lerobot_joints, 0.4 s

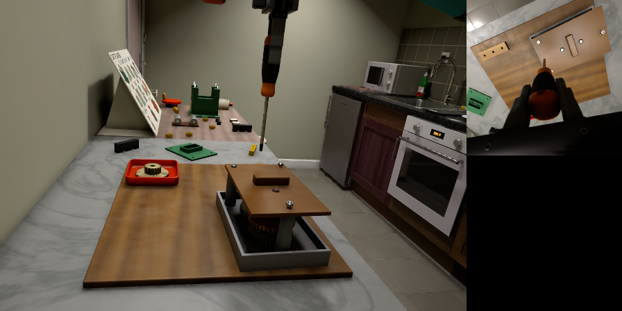R joints 9 12 60 0 109 -13, 724 -109 320, -1 -1 -100, -6 100 0, 33. Camera 775 509 334, 0 -95 -32, -100 -4 9
{"j1.pos": 9.2, "j2.pos": 11.6, "j3.pos": 60.2, "j4.pos": -0.4, "j5.pos": 108.7, "j6.pos": -12.6, "grip.pos": 30}

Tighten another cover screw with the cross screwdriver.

{"j1.pos": 10.2, "j2.pos": 7.9, "j3.pos": 65.4, "j4.pos": -0.9, "j5.pos": 107.1, "j6.pos": -64.8, "grip.pos": 21}
